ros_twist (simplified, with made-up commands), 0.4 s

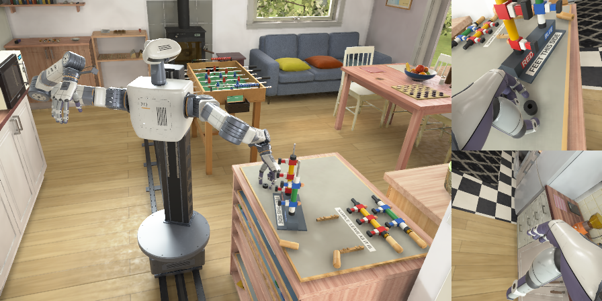R 360 -270 355, 0 0 -100, 100 0 0, 96, tips 15 -12 123, 21 106 124, 4 106 125, -13 107 122, -28 104 102. L 217 554 27, 33 -18 -93, -53 -85 -2, 26, tips 15 -18 124, 15 -75 126, 6 -43 74, -10 -40 66, -22 -39 60. Base. Camera 1519 592 932, -86 -15 -49, -19 98 2

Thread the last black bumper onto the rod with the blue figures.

right_twist: {linear: {x: 0.000, y: 0.000, z: 0.000}, angular: {x: 0.00, y: 0.00, z: 0.00}}
right_gripper: {position: 0.096}
right_thumb: {thumb_x: 0.000, thumb_y: 0.000, thumb_z: 0.000}
right_index: {index_x: 0.000, index_y: 0.000, index_z: 0.000}
right_middle: {middle_x: 0.000, middle_y: 0.000, middle_z: 0.000}
right_ring: {ring_x: 0.000, ring_y: 0.000, ring_z: 0.000}
right_little: {little_x: 0.000, little_y: 0.000, little_z: 0.000}
left_twist: {linear: {x: 0.000, y: 0.000, z: 0.000}, angular: {x: 0.00, y: 0.00, z: 0.00}}
left_gripper: {position: 0.000}
left_thumb: {thumb_x: 0.001, thumb_y: -0.037, thumb_z: 0.001}
left_index: {index_x: 0.000, index_y: 0.033, index_z: 0.000}
left_middle: {middle_x: 0.000, middle_y: 0.000, middle_z: 0.000}
left_ring: {ring_x: 0.000, ring_y: 0.000, ring_z: 0.000}
left_little: {little_x: 0.000, little_y: 0.000, little_z: 0.000}
cmd_vel: {linear: {x: 0.000, y: 0.000}, angular: {z: 0.000}}
